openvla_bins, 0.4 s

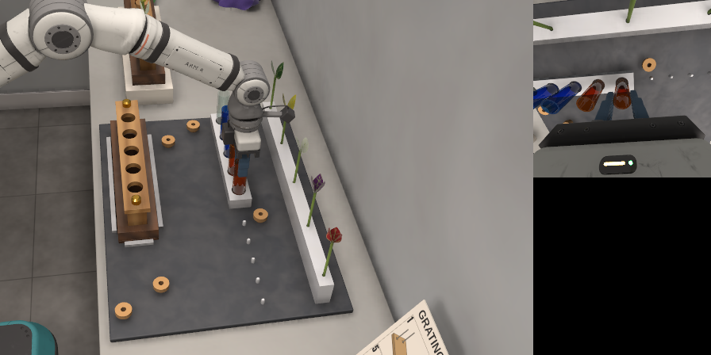R -55 -27 1492, -9 70 70, 20 71 -68, 29. Base. Camera 1154, 9 -70 -70

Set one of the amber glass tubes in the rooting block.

130 112 111 128 128 128 56 128 128 128
